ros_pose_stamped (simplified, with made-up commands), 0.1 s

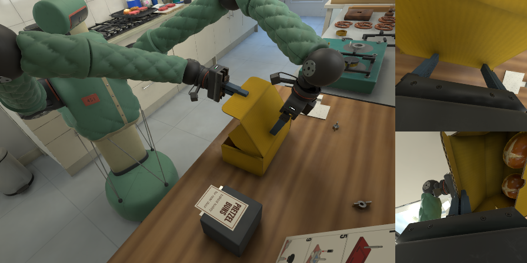R 734 323 1024, 94 28 -20, -20 -5 -98, 2. L 836 382 939, -36 -11 -93, -28 96 0, 100. Base. Camera 1136 -98 1402, -65 38 -66, 60 78 -15
right_pose: {position: {x: 0.7341, y: 0.3226, z: 1.0236}, orientation: {x: -0.621, y: 0.466, z: -0.376, w: 0.506}}
right_gripper: {position: 0.0023}
left_pose: {position: {x: 0.8363, y: 0.3820, z: 0.9389}, orientation: {x: 0.137, y: -0.972, z: 0.028, w: 0.190}}
left_gripper: {position: 0.1003}
base: {forward: 0.0000, left: 0.0000, turn_left: 0.000}

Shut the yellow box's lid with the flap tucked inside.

right_pose: {position: {x: 0.7347, y: 0.3236, z: 1.0161}, orientation: {x: -0.574, y: 0.429, z: -0.418, w: 0.559}}
right_gripper: {position: 0.0000}
left_pose: {position: {x: 0.8362, y: 0.3822, z: 0.9384}, orientation: {x: 0.137, y: -0.972, z: 0.027, w: 0.191}}
base: {forward: 0.0000, left: -0.0001, turn_left: 0.000}
